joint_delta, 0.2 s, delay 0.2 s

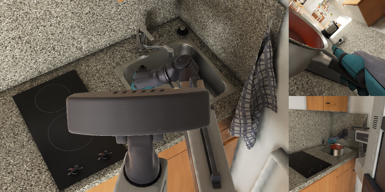R joints -20 85 104 60 -83 -99, 540 375 268, -2 40 -92, -34 86 38, 0, tips 64 96 79, 21 36 74, 5 31 68, -11 28 62, -27 36 67. Torso joints 692. Camera -399 53 1541, 59 18 -79, 26 -97 -3

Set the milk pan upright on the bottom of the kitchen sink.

R591503477493611520500t500499501i500500495m500501494r500501496l500501499
